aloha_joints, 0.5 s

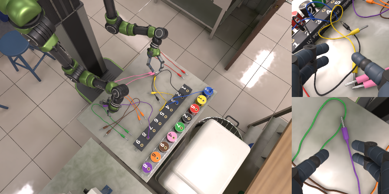R joints -12 6 106 -40 -113 -139, 428 -218 78, -42 -11 -90, -56 81 17, 36, tips 0 -27 146, 12 26 147, -12 26 147. L joints 20 -7 114 52 -113 7, 495 178 108, 68 -51 -53, -73 -57 -39, 36, tips 0 27 145, 12 -26 146, -12 -26 147. Torso joints 623. Base. Camera 855 -362 1369, -21 26 -94, 76 65 1
[0.341, -0.115, 1.991, 0.913, -1.974, 0.122, 0.28, 0.000, 0.027, 0.145, 0.012, -0.026, 0.146, -0.012, -0.026, 0.147, -0.206, 0.110, 1.852, -0.706, -1.966, -2.433, 0.29, 0.000, -0.027, 0.146, 0.012, 0.026, 0.147, -0.012, 0.026, 0.147, 0.623, 0.000, 0.000, 0.000]

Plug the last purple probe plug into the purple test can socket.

[0.341, -0.115, 1.990, 0.913, -1.974, 0.121, 0.28, 0.000, 0.027, 0.146, 0.012, -0.025, 0.146, -0.012, -0.026, 0.147, -0.381, 0.099, 1.612, -0.842, -1.920, -2.809, 0.28, 0.000, -0.027, 0.145, 0.012, 0.026, 0.147, -0.012, 0.026, 0.147, 0.623, 0.000, 0.000, 0.000]
